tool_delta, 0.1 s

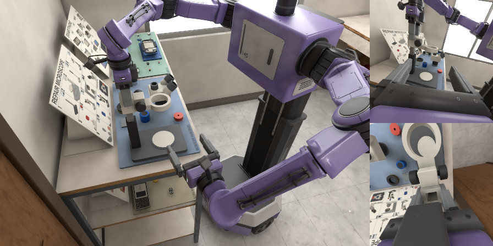R -192 506 639, 0 100 0, 25 0 -97, 44. L 5 540 463, -42 0 91, 91 0 42, 94. Base. Camera 1607, 0 70 72, 100 0 0

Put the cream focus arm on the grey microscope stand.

R501499534500501500490 L500501500 B500500500
